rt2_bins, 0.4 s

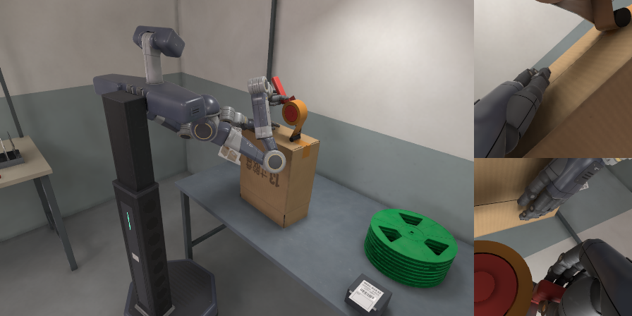R 492 -321 613, 90 -41 -12, 28 78 -57, 17, tips 14 28 125, 22 59 124, 4 61 125, -12 62 122, -28 62 110. L 477 -239 401, 37 -21 -90, -79 45 -43, 26, tips 50 -105 75, 27 -143 97, 5 -149 107, -17 -142 101, -40 -122 86. Base. Camera -691 -934 996, 72 52 -46, 60 -80 2

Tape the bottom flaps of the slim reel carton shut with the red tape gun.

0 127 129 129 128 128 128 251 128 128 128 128 128 128 128 128 128 128 128 128 128 128 128 103 137 134 96 72 135 178 129 128 127 128 127 128 127 125 124 128 126 125 128 128 128 128 128 128
